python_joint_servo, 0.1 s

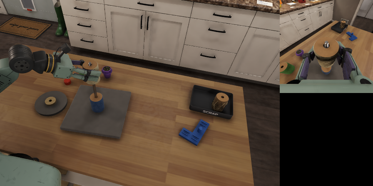R joints -73 90 51 125 67 61 -2, 659 -83 256, 47 -73 -49, -84 -55 0, 56. Torso joints 620. Base. Camera 82 -333 806, 67 7 -74, 14 -99 4
arm.servo_j([-1.270, 1.567, 0.893, 2.173, 1.175, 1.063, -0.029])
arm.gripper.move(0.056)
torso.move(0.620)
base.move(0.000, 0.000, 0.000)

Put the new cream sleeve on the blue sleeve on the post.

arm.servo_j([-1.305, 1.491, 0.983, 2.249, 1.251, 1.022, -0.013])
arm.gripper.move(0.052)
